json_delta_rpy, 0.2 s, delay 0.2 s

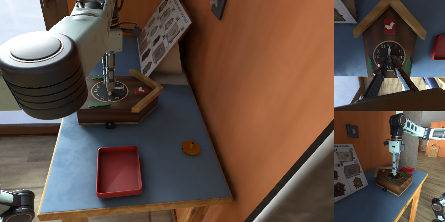R 499 240 109, 0 0 -100, 11 -99 0, 16. Camera 426 -377 540, 32 68 -66, 94 -32 13

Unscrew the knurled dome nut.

{"arm": {"position": {"x": 0.5, "y": -0.3, "z": 0.1}, "rotation": {"roll": 0.0, "pitch": 0.0, "yaw": -5.0}, "grip": 0.20}}
